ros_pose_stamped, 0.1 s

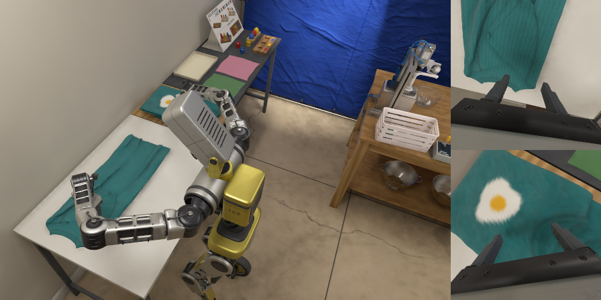R 566 -621 92, 37 -33 -87, -66 -75 0, 101. L 522 238 145, 7 0 -100, -100 -1 -7, 66. Base. Camera -282 736 1385, 26 -63 -73, -91 -42 4
right_pose: {position: {x: 0.5662, y: -0.6211, z: 0.0917}, orientation: {x: 0.904, y: -0.342, z: 0.241, w: 0.091}}
right_gripper: {position: 0.1008}
left_pose: {position: {x: 0.5223, y: 0.2379, z: 0.1454}, orientation: {x: -0.711, y: 0.703, z: -0.024, w: 0.024}}
left_gripper: {position: 0.0661}
base: {forward: 0.0000, left: 0.0000, turn_left: 0.000}

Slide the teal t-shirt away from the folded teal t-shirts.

right_pose: {position: {x: 0.5662, y: -0.6211, z: 0.0817}, orientation: {x: 0.904, y: -0.342, z: 0.241, w: 0.091}}
base: {forward: 0.0001, left: 0.0000, turn_left: 0.000}
